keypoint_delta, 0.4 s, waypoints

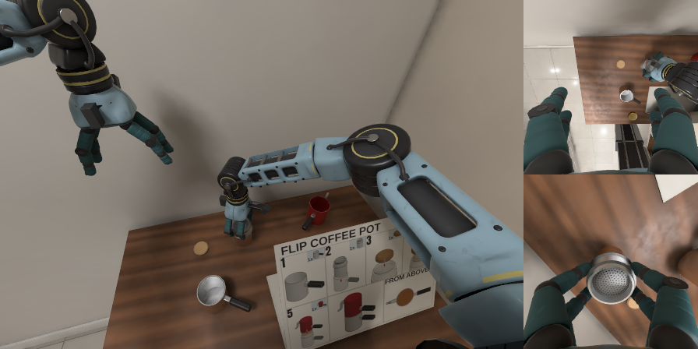R -66 574 372, 0 100 0, -26 0 -97, 48, tips 19 -32 130, 19 33 131, -19 32 131, -19 -31 130. L -250 256 316, 0 100 0, 97 0 23, 112, tips 19 66 131, 19 -66 131, -19 -66 131, -19 66 131. Base. Camera 664, 0 69 73, 100 0 0

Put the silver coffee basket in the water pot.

R476429430497500486505500515t499519495i500466488m500467488r500530490 L500500499500500501500499501 B500500500
